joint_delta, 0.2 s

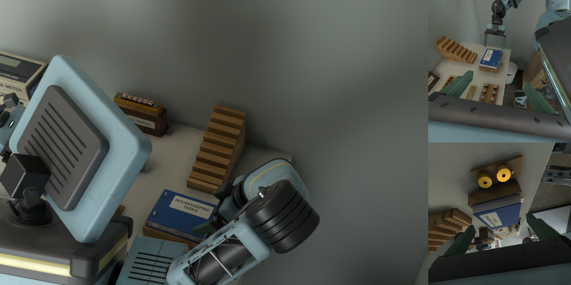R joints 28 140 -16 126 9 43 72, 401 -289 92, 12 66 -74, -98 19 1, 110. L joints 104 34 -26 129 -72 83 -7, 366 61 255, -2 -84 -54, -98 11 -14, 110. Torso joints 285. Base. Camera -530 -492 1295, 69 14 -71, 20 -98 0

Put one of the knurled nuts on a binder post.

R519498506494484517530500 L501499500498500501500500
